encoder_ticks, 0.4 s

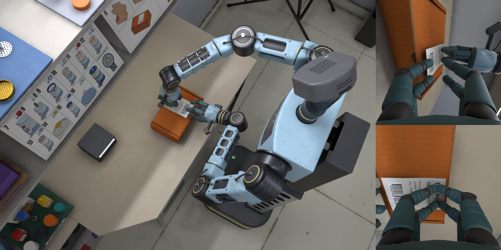R joints 80 2 -106 56 91 -71 54, 525 2 88, 0 0 -100, 100 3 0, 0, tips 18 -8 129, 19 5 128, -19 6 128, -19 -6 129. L joints 29 19 -88 110 145 91 89, 416 -2 115, 90 2 -43, 43 1 90, 18, tips 19 17 131, 19 -17 131, -19 -16 131, -19 17 131. Torso joints 831. Base. Camera 225 529 1491, 12 -31 -94, -88 -48 5
2960,2074,847,2690,3081,1236,2659,0,18,-8,129,19,5,128,-19,6,128,-19,-6,129,2375,2263,1043,3301,3697,3085,3058,18,19,17,131,19,-17,131,-19,-16,131,-19,17,131,831,0,0,2048

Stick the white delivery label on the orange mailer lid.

2952,2070,845,2675,3079,1242,2650,0,18,-6,128,19,2,128,-19,4,128,-19,-2,128,2378,2260,1046,3295,3702,3081,3057,18,19,17,131,19,-17,131,-19,-16,130,-19,17,131,830,0,0,2048
